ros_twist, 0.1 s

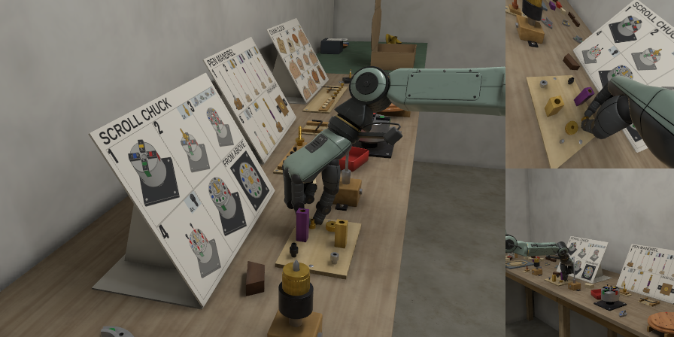R 655 -216 29, 0 0 -100, 96 28 0, 0, tips 20 43 148, 22 68 150, 8 53 86, -14 48 76. Base. Camera 768 598 468, -1 -92 -38, -100 2 -2

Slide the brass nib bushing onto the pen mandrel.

twist: {linear: {x: 0.000, y: 0.000, z: 0.000}, angular: {x: 0.00, y: 0.00, z: 0.00}}
gripper: {position: 0.000}
thumb: {thumb_x: 0.000, thumb_y: 0.000, thumb_z: 0.000}
index: {index_x: 0.000, index_y: 0.000, index_z: 0.000}
middle: {middle_x: 0.000, middle_y: 0.000, middle_z: 0.000}
ring: {ring_x: 0.000, ring_y: 0.000, ring_z: 0.000}
cmd_vel: {linear: {x: 0.000, y: 0.000}, angular: {z: 0.00}}
